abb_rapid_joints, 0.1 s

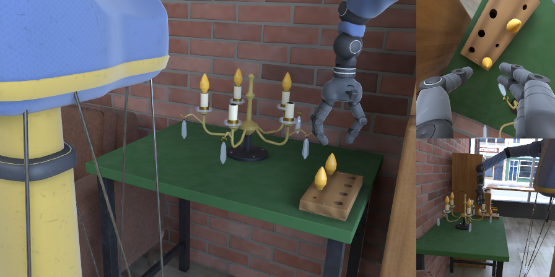R joints 95 59 -122 110 -63 -7 14, 639 -425 148, -1 0 -100, -58 82 0, 56, tips 0 -40 177, 15 39 178, -15 39 178. Torso joints 854. Base. Camera -544 -728 520, 80 51 -32, 54 -84 2
MoveAbsJ [95.2,59.1,-122.3,110.3,-63.3,-6.9,13.6], vmax, fine, tool0;
g_MoveTo 56.1;
Set_thumb [0.0,-39.9,176.5];
Set_index [15.2,38.5,177.8];
Set_middle [-15.2,39.0,178.5];
Set_torso [853.5];
Set_base [0.0,0.0,0.0];

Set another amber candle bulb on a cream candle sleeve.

MoveAbsJ [94.5,59.1,-122.8,110.1,-61.9,-7.8,8.8], vmax, fine, tool0;
g_MoveTo 56.3;
Set_index [15.2,38.7,177.7];
Set_middle [-15.2,39.1,178.4];
Set_torso [848.7];
